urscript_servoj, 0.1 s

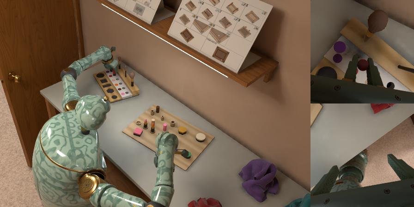R joints 136 54 -91 118 -108 129 -159, 417 -232 199, 0 0 -100, 0 -100 0, 110. L joints 98 93 -78 67 108 -83 -146, 440 759 64, 34 25 -91, 58 -81 0, 20. Torso joints 206. Base. Camera 25 -1054 1413, 28 70 -66, 94 -33 5
servoj([2.3708, 0.9474, -1.5828, 2.0638, -1.8818, 2.2475, -2.7782]) # right
rq_move(0) # right
servoj([1.7036, 1.6193, -1.3568, 1.1654, 1.8807, -1.4558, -2.5495]) # left
rq_move(209) # left
set_torso([0.206])
set_base([0.000, 0.000, 0.0000])

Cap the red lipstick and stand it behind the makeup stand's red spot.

servoj([2.3709, 0.9465, -1.5827, 2.0634, -1.8817, 2.2478, -2.7778]) # right
servoj([1.7011, 1.6220, -1.3596, 1.1667, 1.8819, -1.4506, -2.5525]) # left
rq_move(174) # left
